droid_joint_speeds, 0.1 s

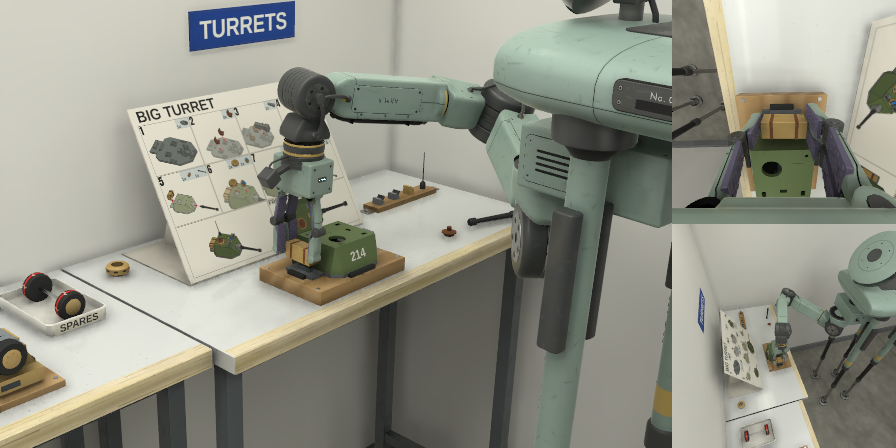R joints 42 103 -73 119 -72 96 -16, 608 140 74, 2 3 -100, 100 10 3, 54. Torso joints 591. Base. Camera -461 989 612, 71 -61 -34, -65 -76 2

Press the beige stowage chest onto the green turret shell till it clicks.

[-0.03, 0.02, -0.02, -0.02, 0.00, 0.03, -0.01, 0.57, 0.000, 0.000, 0.000, 0.00]
